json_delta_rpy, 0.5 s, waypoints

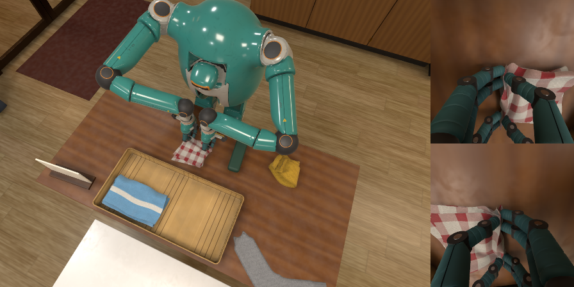R 301 -10 819, -1 1 -100, -100 7 1, 0, tips 0 -12 144, 12 5 147, -12 4 147. L 309 90 818, 2 1 -100, 100 -7 2, 0, tips 0 11 145, 12 -4 147, -12 -5 147. Base. Camera 766 326 1878, -40 -18 -90, -41 91 0

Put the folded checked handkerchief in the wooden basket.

{"right": {"position": {"x": 14.1, "y": -1.3, "z": 35.8}, "rotation": {"roll": -0.2, "pitch": 0.1, "yaw": -0.1}, "thumb": {"thumb_x": 0.0, "thumb_y": 25.1, "thumb_z": -14.3}, "index": {"index_x": 0.0, "index_y": -22.8, "index_z": -13.2}, "middle": {"middle_x": 0.0, "middle_y": -21.8, "middle_z": -12.7}}, "left": {"position": {"x": 13.3, "y": -0.9, "z": 32.2}, "rotation": {"roll": 0.2, "pitch": 0.1, "yaw": 0.1}, "thumb": {"thumb_x": 0.0, "thumb_y": -27.8, "thumb_z": -16.1}, "index": {"index_x": 0.0, "index_y": 23.5, "index_z": -13.4}, "middle": {"middle_x": 0.0, "middle_y": 21.5, "middle_z": -12.0}}}
